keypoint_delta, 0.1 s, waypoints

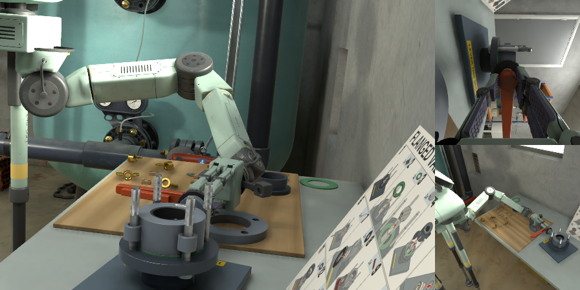R 3 285 925, -30 0 -95, 0 -100 0, 28. Base. Camera 376, 2 20 98, 100 -8 0

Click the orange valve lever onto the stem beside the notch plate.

R500500501500514499500486499 B500501500
